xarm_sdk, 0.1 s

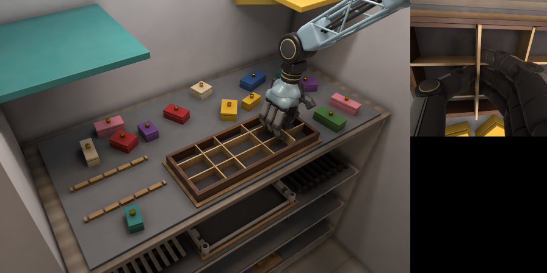R 659 -194 66, -2 12 -99, 32 94 11, 0, tips 0 -14 176, 30 8 177, 0 9 177, -30 9 177. Camera 316 611 793, 46 -58 -67, -78 -63 0
arm.set_servo_cartesian([658.6, -194.3, 65.8, 173.7, -3.1, 161.5])
arm.set_gripper_position(0)
arm.move_thumb(0.0, -14.1, 175.8)
arm.move_index(30.3, 8.1, 177.0)
arm.move_middle(0.0, 8.5, 177.2)
arm.move_ring(-30.3, 9.0, 177.4)

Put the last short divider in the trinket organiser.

arm.set_servo_cartesian([658.5, -194.2, 53.6, 173.6, -3.9, 161.5])
arm.move_thumb(0.0, -4.7, 171.9)
arm.move_index(30.3, 3.1, 174.7)
arm.move_middle(0.0, 3.4, 175.3)
arm.move_ring(-30.3, 3.5, 175.3)
